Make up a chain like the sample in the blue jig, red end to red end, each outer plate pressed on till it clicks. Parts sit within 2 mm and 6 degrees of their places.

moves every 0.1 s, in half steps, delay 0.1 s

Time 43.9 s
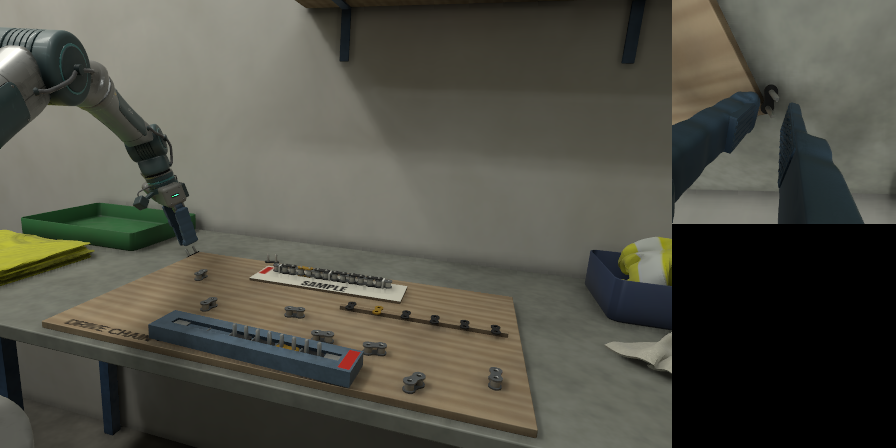C514 R412585525528595516438505578024e391491424

hold
hold
R503496497
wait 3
R501506498494498498490
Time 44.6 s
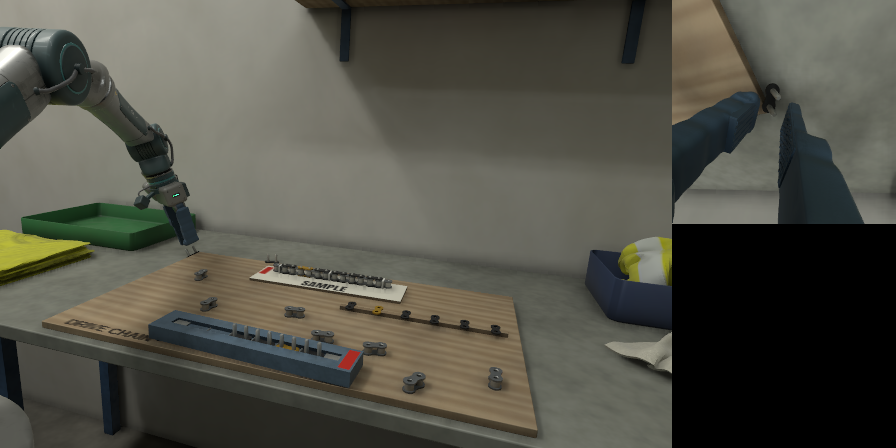C514 R412585525528595516438505578024e392491424

R504514501488496495500
R508522500489496498500
R511520497
R513516493500498500500
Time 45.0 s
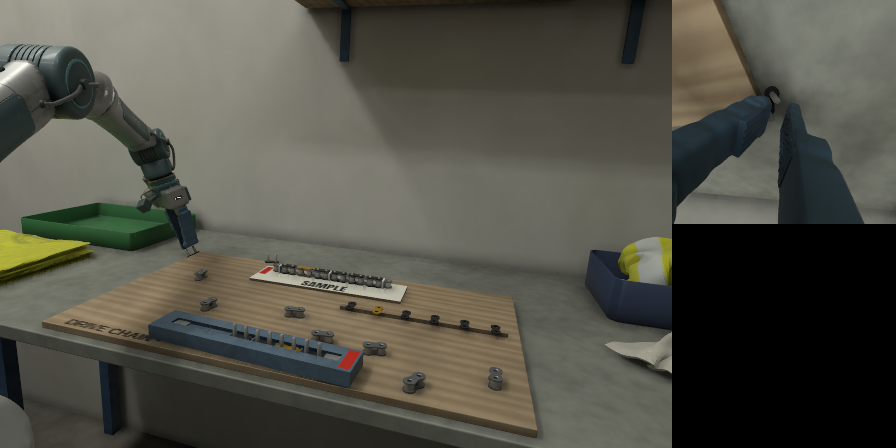C514 R413589525530595511436511576014e392496427

R509512494
R504508496
R504504496
hold
